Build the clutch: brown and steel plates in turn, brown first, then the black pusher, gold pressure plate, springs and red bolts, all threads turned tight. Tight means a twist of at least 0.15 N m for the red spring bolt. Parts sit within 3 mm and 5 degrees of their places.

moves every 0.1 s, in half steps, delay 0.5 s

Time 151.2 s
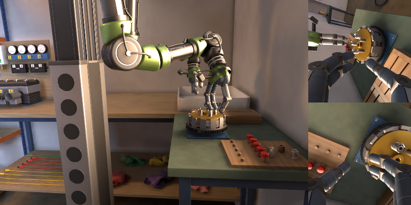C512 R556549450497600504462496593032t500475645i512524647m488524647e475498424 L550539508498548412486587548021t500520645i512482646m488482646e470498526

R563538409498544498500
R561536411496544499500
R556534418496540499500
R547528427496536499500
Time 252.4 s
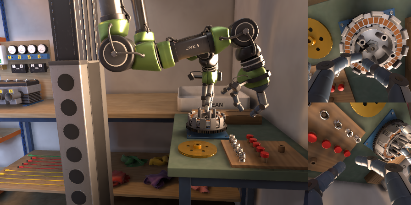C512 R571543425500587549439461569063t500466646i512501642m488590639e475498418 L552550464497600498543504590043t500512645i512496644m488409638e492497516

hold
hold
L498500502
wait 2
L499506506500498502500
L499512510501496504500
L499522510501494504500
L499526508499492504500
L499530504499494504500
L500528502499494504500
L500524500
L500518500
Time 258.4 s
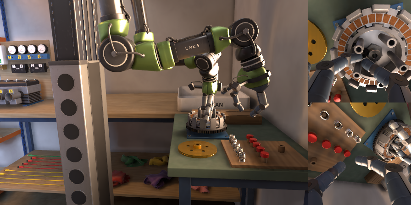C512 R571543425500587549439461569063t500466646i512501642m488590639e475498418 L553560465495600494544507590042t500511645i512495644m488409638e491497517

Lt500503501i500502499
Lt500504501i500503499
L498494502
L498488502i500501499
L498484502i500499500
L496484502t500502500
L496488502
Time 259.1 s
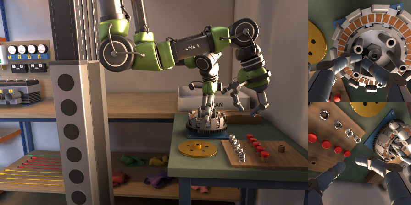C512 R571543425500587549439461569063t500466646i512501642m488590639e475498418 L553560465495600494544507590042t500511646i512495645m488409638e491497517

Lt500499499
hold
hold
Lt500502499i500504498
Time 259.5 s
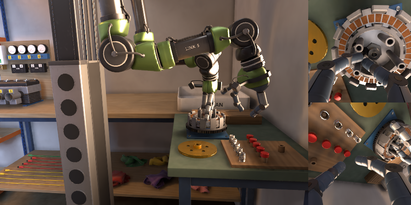C512 R571543425500587550439461569063t500466646i512501642m488590639e475498418 L553559465495600494544507590043t500513646i512497644m488409638e491497517

hold
hold
Lt500503500i500503498
Lt500504500
hold
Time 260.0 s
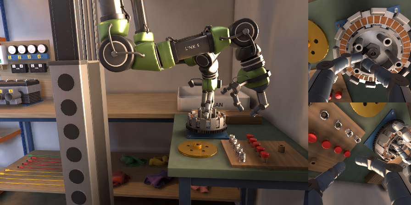C512 R571543425500587549439461569063t500466646i512501642m488590639e475498418 L552558465495600494544507590044t500513646i512497644m488409638e491497517

Li500502498
Lt500501501
hold
Li500502498
hold
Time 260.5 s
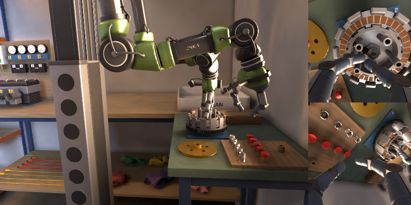C512 R571543425500587549439461569063t500466646i512501642m488590639e475498418 L552558465495600494544507590044t500516645i512501641m488409638e491497517

hold
L498500498504502499500i500501499
L496502497508504499500i500501499
L495504493512506498500i500501499
L495504493512506498500i500501499
L495504493510506499500i500501499
L495506495508504499500i500501499
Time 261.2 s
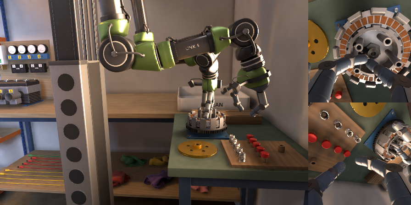C512 R571543425500587549439461569063t500466646i512501642m488590639e475498418 L552558465495600494544507590046t500519646i512504638m488409638e491497517

L496508497506502499500i500501499
L496510499i500501499
L498510500i500501499
L498508500i500501499
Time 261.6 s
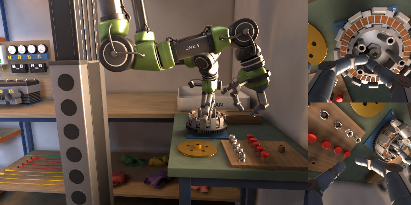C512 R571543425500587549439461569063t500466646i512501642m488590639e475498418 L552558464496600501547501589045t500519646i512505637m488409638e492497515

L498506502i500501499
L498506502t500500499
L500506502
L500506502t500501499
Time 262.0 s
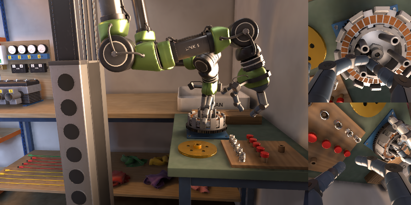C512 R571543425500587549439461569063t500466646i512501642m488590639e475498418 L552560463496600505548498588044t500519646i512506636m488409638e493496513

Lt500502500
Lt500503501
Lt500502501
hold
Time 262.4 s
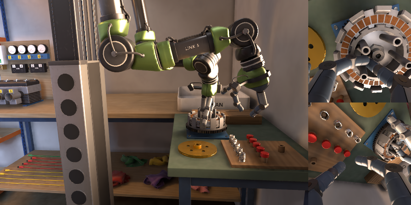C512 R571543425500587549439461569063t500466646i512501642m488590639e475498418 L551561463496600505548498588043t500518645i512507635m488409638e493496513

Lt500501501
hold
L498500502498502498500
L498500502498502496500
L498498502498500496500t500501500
L498498502498500496500
L498496502498500496500
L499496504497500494500
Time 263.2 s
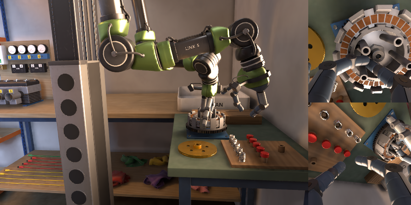C512 R571543425500587549439461569063t500466646i512501642m488590639e475498418 L552561463496600505547497588043t500518645i512507635m488409638e493496513

L499494504495500495500
L497494504495500495500
hold
L496496502498500496500
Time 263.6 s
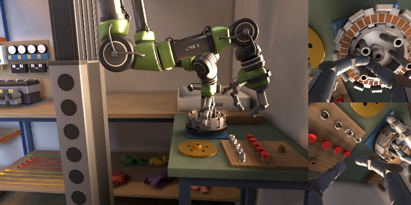C512 R571543425500587549439461569063t500466646i512501642m488590639e475498418 L552561463499600503548498588043t500518645i512507635m488409638e492497514

hold
hold
hold
Li500497502
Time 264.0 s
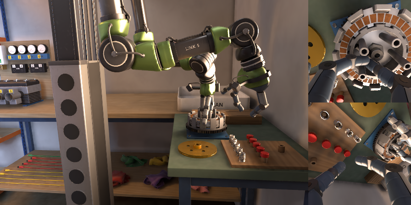C512 R571543425500587549439461569063t500466646i512501642m488590639e475498418 L552560463502600501548498588043t500518645i512507635m488409638e491497516

hold
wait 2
Li500499501
hold
Li500499501
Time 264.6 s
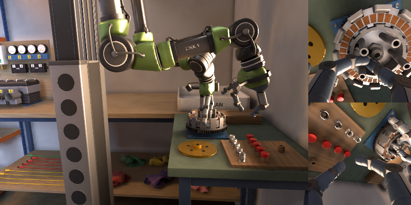C512 R571543425500587549439461569063t500466646i512501642m488590639e475498418 L552560463503600500548498588044t500519645i512506635m488409638e490497517

Li500499501
hold
Li500499501
hold
hold
Lt500498501
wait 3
Lt500498500
hold
hold
Lt500500499
Lt500501499
Lt500502499
Lt500502500
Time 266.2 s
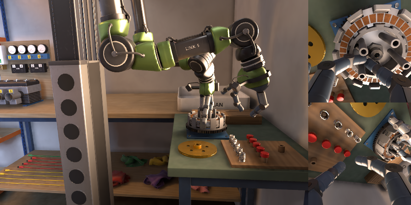C512 R571543425500587549439461569063t500466646i512501642m488590639e475498418 L552560463503600500548498588044t500517646i512503638m488409638e490497517

Lt500503500
Lt500502501
Lt500500501
L500500502t500498500
L500502502t500498500
L500506500t500499500
L498506500t500500501
L498506500
L498506500t500501501
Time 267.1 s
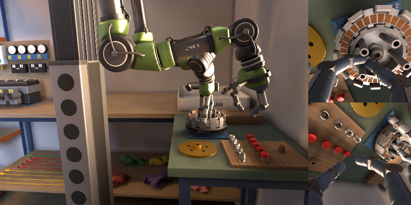C512 R571543425500587549439461569063t500466646i512501642m488590639e475498418 L551560463503600500548498588045t500518645i512503638m488409638e490497517

Lt500502500
hold
hold
hold
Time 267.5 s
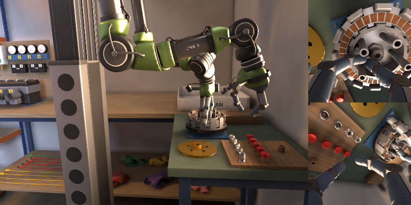C512 R571543425500587549439461569063t500466646i512501642m488590639e475498418 L552561463503600500548498588044t500517646i512503638m488409638e490497517

L497500504500502498500t500502500i500499501
L497500504499504496500
L497500504499506496500i500499502
L497500504498506496500
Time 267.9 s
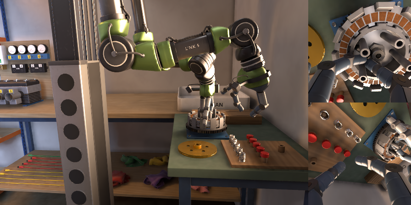C512 R571543425500587549439461569063t500466646i512501642m488590639e475498418 L552562463503600500548498588044t500517645i512503638m488409638e490497516

L495502505498506496500t500502501
L495502505498506496500
L497502504499506496500t500501502i500498501
L497502504499506496500i500498500
Lt500500502i500497500
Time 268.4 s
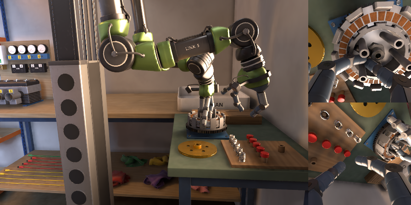C512 R571543425500587550439461569063t500466646i512501642m488590639e475498418 L552562463505600500550497587045t500517645i512503639m488409638e490497517

L497502504t500500501i500498499
Lt500500499
L498498502t500501498
Lt500504498i500501500
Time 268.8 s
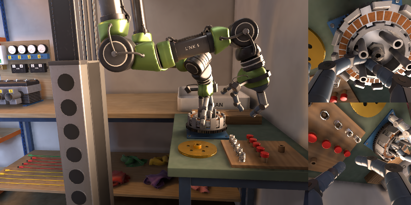C512 R571543425500587550439461569063t500466646i512501642m488590639e475498418 L552561463507600499553497585045t500518646i512503639m488409638e488498519

L498498500t500504498i500503500
Li500502501
Lt500502500
Lt500500502
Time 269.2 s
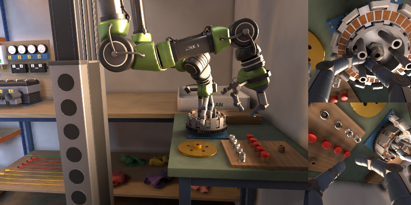C512 R571543425500587549439461569063t500466646i512501642m488590639e475498418 L552562463508600498554497584045t500517646i512501638m488409638e488498520

Lt500496502
L499500504500502498500
L497502504498504498500t500496502
Lt500497501
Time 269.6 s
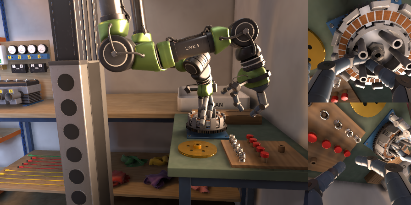C512 R571543425500587549439461569063t500466646i512501642m488590639e475498418 L551561463508600498554497584046t500519644i512503639m488409638e488498520

Li500500499
Lt500499499
Lt500502498i500500498
Lt500504498
Lt500502498
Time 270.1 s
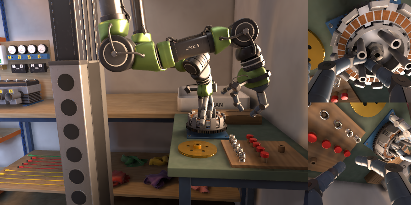C512 R571543425500587549439461569063t500466646i512501642m488590639e475498418 L552561463509600498555497584044t500516646i512502639m488409638e487498520

Lt500499499i500500501
Lt500496500
Lt500496501
Lt500496501i500501501
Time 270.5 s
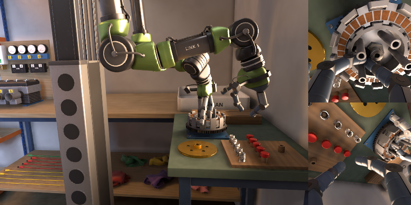C512 R571543425500587549439461569063t500466646i512501642m488590639e475498418 L552562463509600498555497583043t500516646i512502638m488409638e487498520

Lt500496501i500502501
Lt500495501
Lt500494500i500503500
Lt500493498i500503499
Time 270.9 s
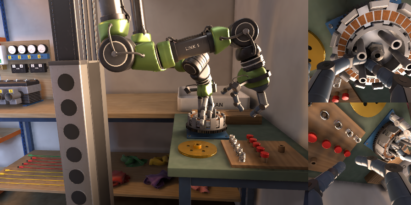C512 R571543425500587549439461569063t500466646i512501642m488590639e475498418 L551562463509600497555497583044t500516645i512502638m488409638e487498521

Lt500493496i500503498
Lt500496497i500503497
Lt500498497i500502497
hold
Lt500497497i500503498
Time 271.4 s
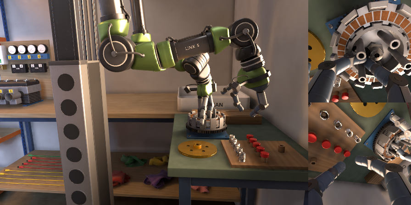C512 R571543425500587549439461569063t500466646i512501642m488590639e475498418 L551561464509600498555497583042t500515648i512502640m488409638e487498521

Lt500496498
Lt500494498i500503499
L498498502t500493499i500503500
Lt500494500i500504500
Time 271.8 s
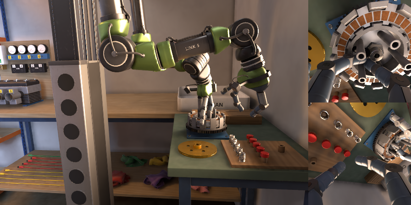C512 R571543425500587549439461569063t500466646i512501642m488590639e475498418 L551562464509600498555497583042t500515646i512502638m488409638e487498521

L498496502t500495501i500504500
L498494502t500494500i500504500
L498494502i500504499
L498494502t500494497i500504497
Lt500496497i500503497
L498496500t500499497i500501498
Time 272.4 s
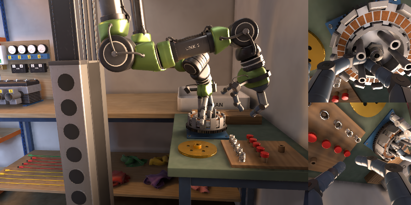C512 R571543425500587549439461569063t500466646i512501642m488590639e475498418 L551561464509600497555497583042t500515646i512502639m488409638e487498521

Li500500498
hold
hold
L498492502i500499500
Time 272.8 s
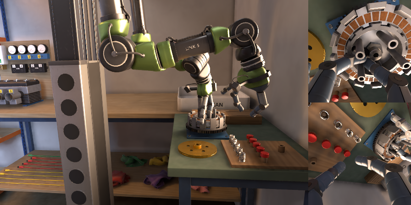C512 R571543425500587549439461569063t500466646i512501642m488590639e475498418 L551561464509600498555497583042t500514647i512502641m488409638e487498521

L498482502t500499500i500500501
L498468502t500499501i500500501
L498458502t500499502
L498452502t500498502
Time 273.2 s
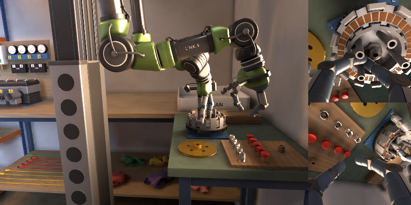C512 R571543425500587549439461569063t500466646i512501642m488590639e475498418 L551560464509600497555497583041t500514645i512503638m488409638e487498521

L498454502
L498468502
L498484500t500500499
Lt500501499
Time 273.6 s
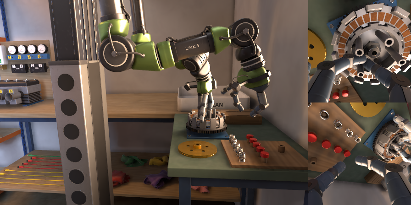C512 R571543425500587549439461569063t500466646i512501642m488590639e475498418 L551558464509600497555497583041t500514645i512502639m488409638e487498521

L498498500
Lt500501499
Lt500505499
Lt500507500
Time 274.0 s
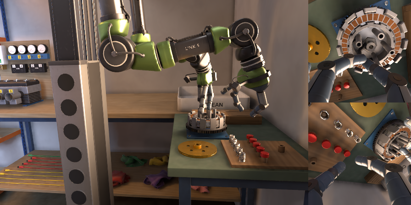C512 R571543425500587549439461569063t500466646i512501642m488590639e475498418 L551550464509600497555497583040t500512647i512502639m488409638e487498521

Lt500510502
Lt500511502
Lt500511501
Lt500510500
Lt500509500
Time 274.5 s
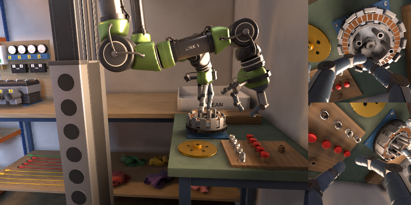C512 R571543425500587549439461569063t500466646i512501642m488590639e475498418 L551550464509600497555497583041t500514645i512502639m488409638e487498521

Lt500510500
Lt500510499
Lt500509499
Lt500509499
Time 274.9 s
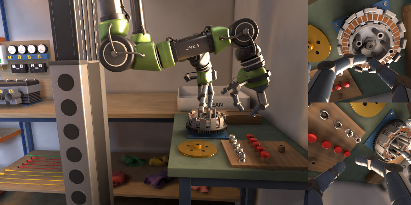C512 R571543425500587549439461569063t500466646i512501642m488590639e475498418 L551550464509600497555497583052t500525647i512502639m488409638e487498521

Lt500507499
Lt500505499
hold
L496498501500502500500
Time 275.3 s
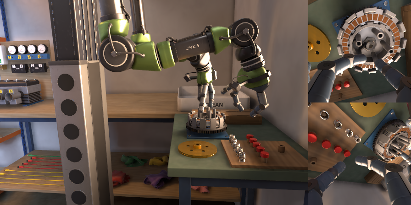C512 R571543425500587549439461569063t500466646i512501642m488590639e475498418 L551550464509600497555497583066t500538647i512502639m488409638e487498521

L483498494496506501500
L468500486490510503500
L455500482484512504500
L451504480483514506500
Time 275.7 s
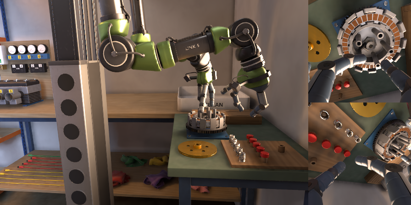C512 R571543425500587549439461569063t500466646i512501642m488590639e475498418 L551550464509600497555497583075t500548645i512502639m488409638e487498521

L460514485
L475526491492508503500
L489534495
L496534501
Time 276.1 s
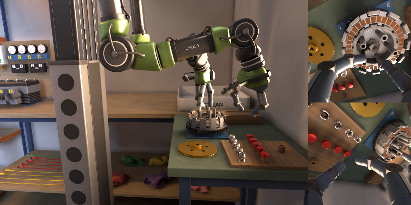C512 R571543425500587549439461569063t500466646i512501642m488590639e475498418 L548550462508600494559500581076t500549645i512502639m488409638e486498523

L498526500
L498516500
L498510500
L498506502
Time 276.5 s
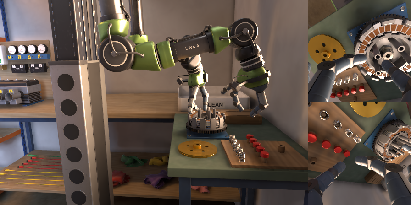C512 R571543425500587549439461569063t500466646i512501642m488590639e475498418 L542552460505599487563507577076t500549645i512502639m488409638e483498526

L498504502
Lt500500501
Lt500501501
hold
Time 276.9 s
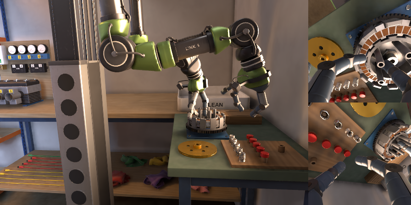C512 R571543425500587549439461569063t500466646i512501642m488590639e475498418 L542557460504599486564508577076t500549645i512502639m488409638e482498527

Lt500502501
hold
L500502500
L500500500t500503500
L502498498t500503499
L502498498t500502498
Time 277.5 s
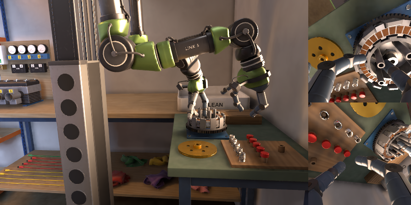C512 R571543425500587549439461569063t500466646i512501642m488590639e475498418 L542558460505599487564507577075t500548646i512502639m488409638e483498527

L501500496t500500498
Lt500499499
L498500498t500498500
Lt500499501
Lt500499501
hold
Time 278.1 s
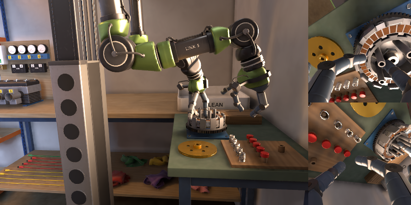C512 R571543425500587549439461569063t500466646i512501642m488590639e475498418 L542557459505599487564507577078t500551645i512502639m488409638e483498526

hold
hold
L498500500
L498502500
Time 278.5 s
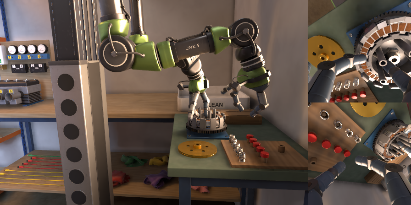C512 R571543425500587549439461569063t500466646i512501642m488590639e475498418 L542558459504599486564508577076t500549645i512502639m488409638e483498526

L498502500500498500500
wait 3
L498500500
L498502500
hold
